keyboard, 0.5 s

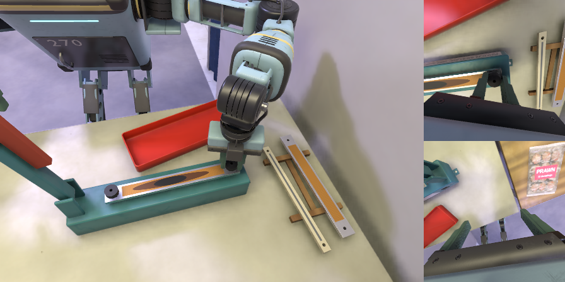R -457 393 374, 0 100 0, -100 0 -8, 110. L 69 534 343, 1 100 0, 100 -1 -9, 28. Base. Camera 636, 3 79 61, 100 -4 0

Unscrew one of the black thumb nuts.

L> d1 q56 l1 x28
